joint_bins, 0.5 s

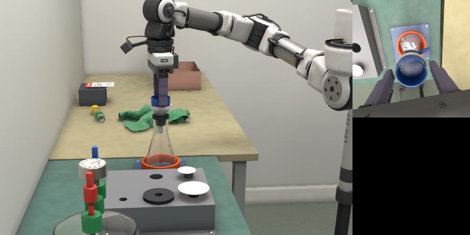R joints 78 102 -74 104 -73 102 -150, 665 -188 988, 0 0 -100, 0 -100 0, 64. Torso joints 558. Camera 899 1054 1310, -21 -94 -29, -98 22 0

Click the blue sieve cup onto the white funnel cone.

117 143 143 126 148 138 146 122 128
